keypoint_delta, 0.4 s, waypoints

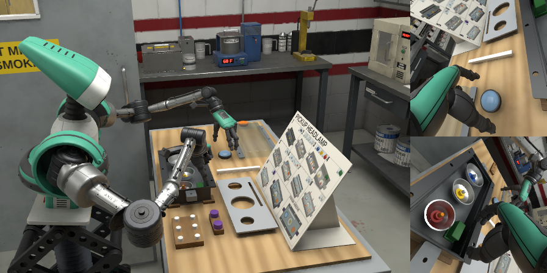R -28 672 1230, 29 95 7, -17 -2 98, 55, tips 15 11 124, 23 81 125, 7 82 125, -10 41 63, -21 39 57. L 58 697 1527, 1 100 0, -64 1 77, 96, tips 15 12 123, 23 -101 126, 6 -107 126, -10 -40 66, -21 -39 59. Base. Camera 773, -1 40 92, 100 3 0

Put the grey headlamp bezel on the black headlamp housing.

R618492475444515506446506506t500500500i500500500m500499500r500500503l500500502 L501500500t500500500i500496498m500500499r500500500l500500500 B500500500
